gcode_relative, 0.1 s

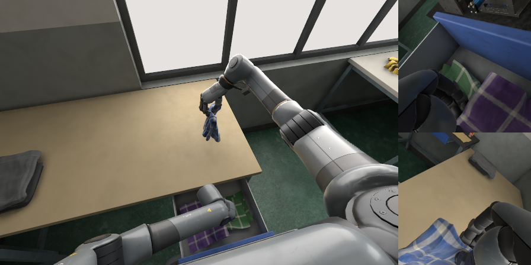R 654 -200 937, 0 0 -100, -1 100 0, 0, tips 17 41 122, 24 57 124, 6 57 124, -13 52 121. L 296 -155 657, 7 21 -97, 28 93 23, 33, tips 16 -22 124, 26 -71 125, 6 -72 124, -15 -72 121. Base. Head -14 52. Camera 145 -19 1502, 59 -15 -80, -24 -97 0

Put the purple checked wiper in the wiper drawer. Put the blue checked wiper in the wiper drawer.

T2 G91 G1 X-1.2 Y-2.9 Z4.5 A-1.3 B0.2 C0.8 S38.2
T2 M100 (index) 0.1 -1.5 0.0
T2 M100 (middle) 0.0 -1.5 0.0
T2 M100 (ring) 0.0 -1.5 0.0
